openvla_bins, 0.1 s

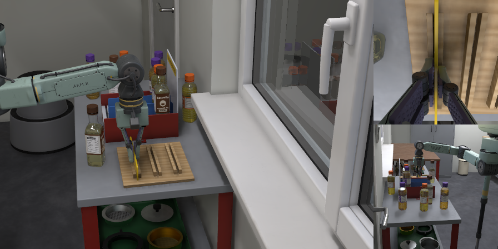R -147 80 1625, 0 90 43, 98 -8 16, 3. Base. Camera 816, 0 -90 -43

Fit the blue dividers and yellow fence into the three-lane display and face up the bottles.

128 126 127 128 128 128 1 128 128 128
